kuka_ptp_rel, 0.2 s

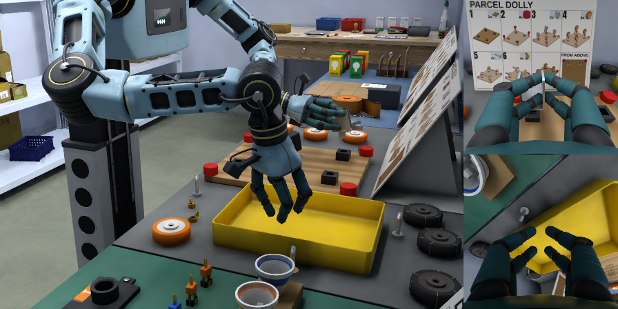R joints 30 49 -26 85 63 -86 -132, 521 -349 945, 14 19 -97, -82 57 -1, 13, tips 18 -14 131, 19 15 131, -19 14 131, -19 -14 131. L joints 39 45 -89 112 -41 -72 -166, 519 142 972, 98 0 -20, 0 -100 0, 0, tips 19 9 128, 19 -3 126, -19 -2 126, -19 10 129. Torso joints 803. Base. Camera 731 -1090 1316, -36 87 -34, 93 38 -1

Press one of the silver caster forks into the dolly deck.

L: PTP_REL {A1 0.26, A2 0.59, A3 -1.18, A4 -3.95, A5 -0.38, A6 5.87, A7 1.74}
L: SET_ring({ring_x 0.0, ring_y -0.1, ring_z -2.0})
